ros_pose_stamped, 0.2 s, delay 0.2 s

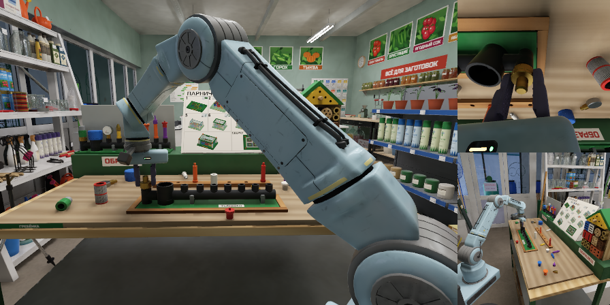R 665 21 86, 0 0 -100, 55 84 0, 29. Base. Camera 42 324 288, 67 -72 -18, -73 -69 0
pose: {position: {x: 0.6649, y: 0.0212, z: 0.0859}, orientation: {x: 0.287, y: 0.958, z: 0.001, w: 0.001}}
gripper: {position: 0.0289}
base: {forward: 0.0000, left: 0.0000, turn_left: 0.000}

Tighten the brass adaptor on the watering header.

pose: {position: {x: 0.6701, y: 0.0081, z: 0.0858}, orientation: {x: 0.687, y: 0.726, z: 0.002, w: 0.001}}
gripper: {position: 0.0180}
base: {forward: -0.0001, left: 0.0000, turn_left: 0.000}
